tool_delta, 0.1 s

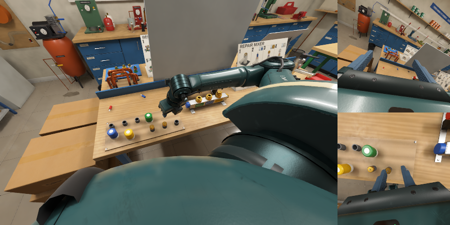R 1 419 356, -18 95 27, 83 0 56, 40. L -375 9 119, -16 23 96, 94 -25 22, 110. Base. Head -35 50. Camera 518, 0 76 65, 100 0 0

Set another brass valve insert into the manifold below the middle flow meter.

R496474512502500497500 L500500500 B500500500 E501500
